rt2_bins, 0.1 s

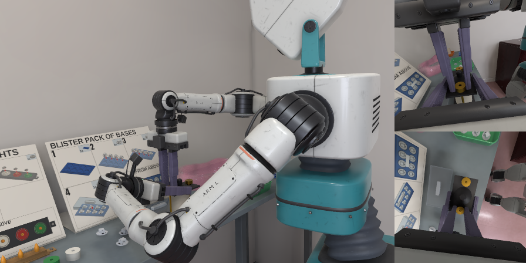R 485 51 127, 0 0 -100, -99 12 0, 24. L 479 14 107, -16 -95 -26, -99 17 0, 72. Base. Camera -132 840 439, 54 -83 -15, -84 -54 -4

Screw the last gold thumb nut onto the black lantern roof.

0 128 128 128 128 128 94 235 128 128 128 128 128 128 132 128 128 128
